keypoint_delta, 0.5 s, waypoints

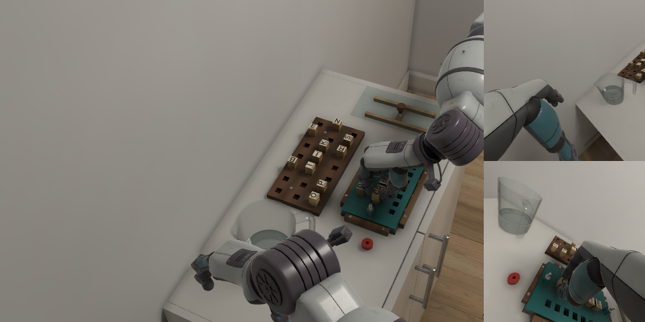R 188 1186 919, -8 100 2, -85 -8 52, 4, tips 21 41 153, 24 75 154, 8 56 79. L -77 935 527, -1 100 -1, 76 0 -65, 119, tips 22 14 152, 30 -130 154, 6 -130 154. Camera 1242, -7 75 65, 100 9 0

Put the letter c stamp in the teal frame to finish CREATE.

R500511500496500502503501497t501508498i501493498m500500500 L500500500
